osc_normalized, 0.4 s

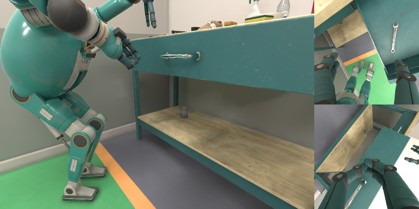R 444 -379 577, 42 80 -42, -26 55 79, 0, tips 0 -6 144, 12 2 146, -12 2 146. L 494 -67 723, 11 19 -97, 16 -97 -17, 126, tips 0 76 146, 12 -74 146, -12 -74 147. Camera 525 -943 599, -2 95 -30, 100 1 -3

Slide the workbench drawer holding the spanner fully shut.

[-0.044, 0.060, -0.034, 0.117, -0.295, -0.181, 1.00, 0.000, 0.000, 0.000, 0.000, 0.000, 0.000, 0.000, 0.000, 0.000, 0.000, 0.000, 0.000, 0.000, 0.000, 0.000, -1.00, 0.000, 0.000, 0.000, 0.000, 0.000, 0.000, 0.000, 0.000, 0.000]
